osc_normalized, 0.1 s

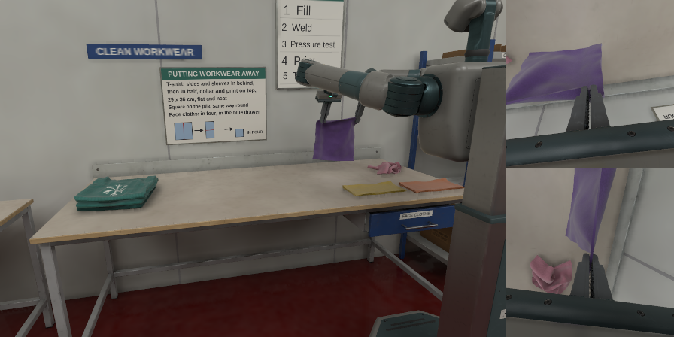R 822 -40 1112, 42 0 -91, 91 1 42, 3. L 820 168 1121, 42 0 -91, -1 100 -1, 4. Base. Camera -812 908 1285, 95 -19 -24, -20 -98 -2

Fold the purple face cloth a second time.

[0.000, 0.000, 0.000, 0.000, 0.000, 0.000, 0.94, 0.000, 0.000, 0.000, 0.000, 0.000, 0.000, 0.93, 0.000, 0.000, 0.000]
